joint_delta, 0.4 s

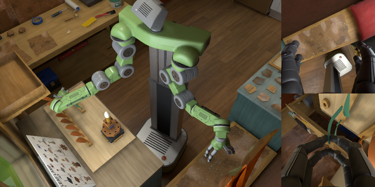R joints 28 7 63 17 -10 -129 8, 369 -579 179, -60 -60 -53, 74 -16 -65, 0, tips 18 -5 146, 18 9 146, -18 4 146, -18 -6 145. L joints 65 -43 87 72 132 131 -153, 237 533 190, 8 19 -98, 77 -64 -6, 126, tips 18 74 147, 18 -74 147, -18 -74 147, -18 74 147. Torso joints 818. Base. Camera 911 535 1540, -48 -37 -80, -55 83 -6

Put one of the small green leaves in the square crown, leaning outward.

R383326679590517420491501t500521488i500468480m500471481r500528482 B500500500
